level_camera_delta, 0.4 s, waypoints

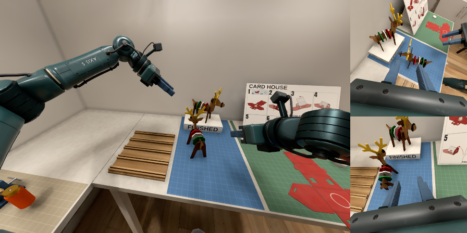R 221 252 306, -10 64 76, 99 1 12, 40. L -18 153 456, 72 69 9, 12 0 -99, 40. Base. Camera 431, 0 52 86, 100 0 0

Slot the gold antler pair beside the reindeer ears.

R516495499500500500500 L500501501500500500500 B500500500
